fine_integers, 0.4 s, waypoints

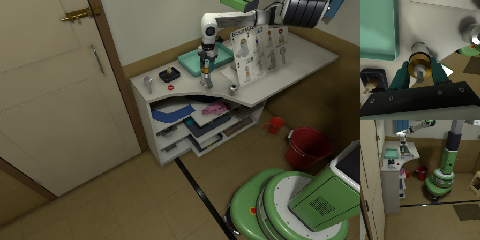R 701 34 905, -1 0 -100, -97 -24 0, 47. Base. Camera 6 673 1587, 54 -35 -77, -58 -81 -4
70057,3407,90503,24695,-19418,-102,4700,0,0,0

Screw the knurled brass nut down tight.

70075,3387,90469,24694,-19418,-104,5700,-6,-8,1
